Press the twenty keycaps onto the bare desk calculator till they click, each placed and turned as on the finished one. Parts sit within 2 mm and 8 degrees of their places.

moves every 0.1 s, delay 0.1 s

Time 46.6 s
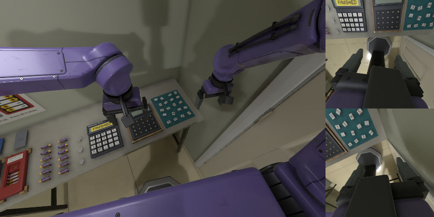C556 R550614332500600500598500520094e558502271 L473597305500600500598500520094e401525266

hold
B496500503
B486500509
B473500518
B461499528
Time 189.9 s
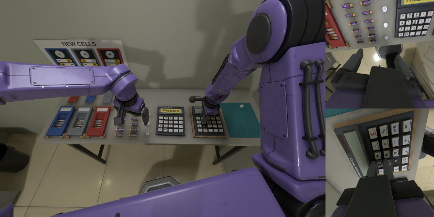C556 R556654339500600500498500400023e548523302 L471619317500600500595500468094e403535277

R500496508501500500500
R500497513502500500500
R500501512502500500500
R500504508
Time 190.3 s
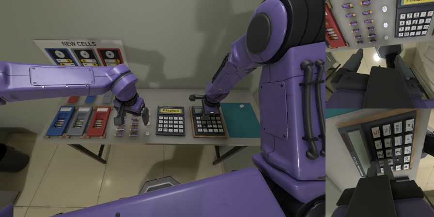C556 R556652341500600501498501400023e548523302 L471619317500600500595500468094e403535277

R500507504
R500509501
R500509500
hold
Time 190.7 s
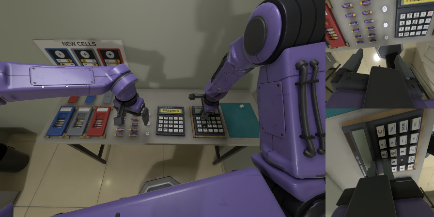C556 R556654343500600502498502400023e548525304 L471619318500600500595500468094e404535277

hold
hold
R500501500
R501494501
R507488503501499500500
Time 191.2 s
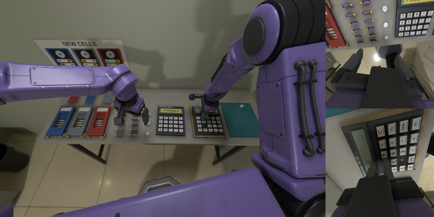C556 R557654343500600502498502400023e548525304 L471619318500600500595500468094e404536277

R515483505501497500500
R530487508500494500500
R544493513500492500500
R555498517499490500500
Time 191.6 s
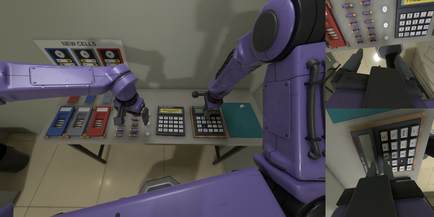C556 R561649345500600503501503400023e551522302 L471619317500600500595500468094e404535277

R559501518499490500500
R559500518499490500500
R558500517499490500500
R558499517500490499500e541514505
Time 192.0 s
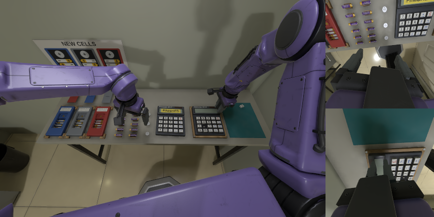C556 R580649350499600501513501401023e564525304 L471619317500600500595500468094e403535276

R558500517500489499500e540516503
R558500518500490499500
R557503517499490500500
R554511516500490500500
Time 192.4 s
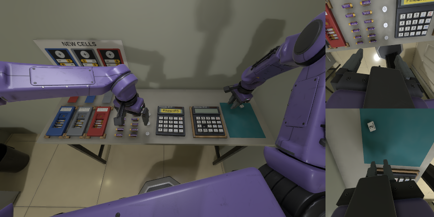C556 R601649356500600500526501403023e579531306 L471619317500600500595500468094e403536277

R548521514500491499500
R537524511500493499500
R525520508
R512514504
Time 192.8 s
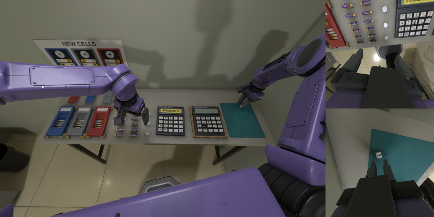C556 R618654361500600499536500407023e589542308 L471619317500600500595500468094e403535277

R504510502501499500500
R500507500
R499505500
hold
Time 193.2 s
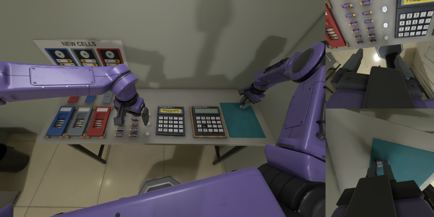C556 R621659362500600500538500408023e592546309 L471619317500600500595500468094e403535277

hold
hold
R500500500
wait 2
R500500500500500500477
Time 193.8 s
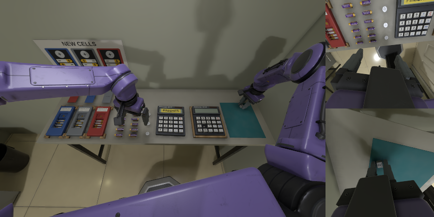C556 R621659362500600500538500408023e592547309 L471619317500600500595500468094e403535277

hold
hold
hold
R500499500
R500493500
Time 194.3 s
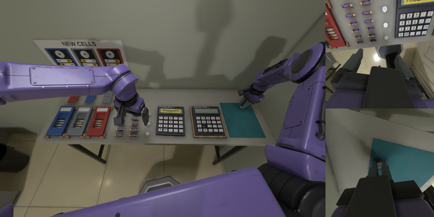C556 R621660362500600500538500408015e592547309 L471619317500600500595500468094e403535277

R499486499
R493480496500501500500
R484479492500503500500
R469478483499506500500
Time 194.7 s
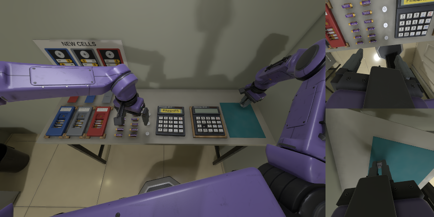C556 R620655362500600500538500407015e591544308 L471619317500600500595500468094e403535277

R455479475499508500500
R446485469499510500500
R442492467499511500500
R442498466499511500500
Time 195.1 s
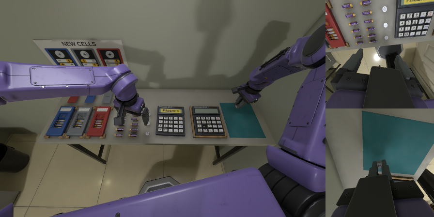C556 R605649354500600500528500404015e582531305 L471619317500600500595500468094e404535277

R442500467500511500500
R442500467500510500500
R441500467500510500500
R441500466499510500500
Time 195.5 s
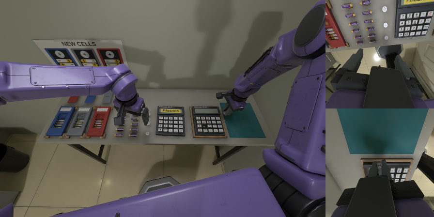C556 R584648342501600500516500401015e569523302 L471619317500600500595500468094e403535277

R442500466499511501500
R446500469499510501500
R452501473500509501500
R464505479500506500500
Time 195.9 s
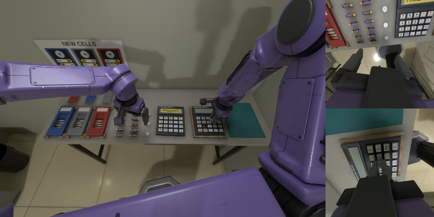C556 R564648331500600500503500400015e556518298 L471619317500600500595500468094e404535277

R476509486500504500500
R487509493
R495507497
hold
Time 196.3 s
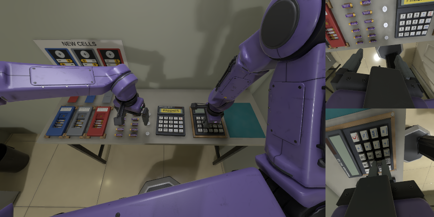C556 R556651327501600500499500400015e549518297 L471619317500600500595500468094e404535277

hold
R500500500
hold
hold
R500503500
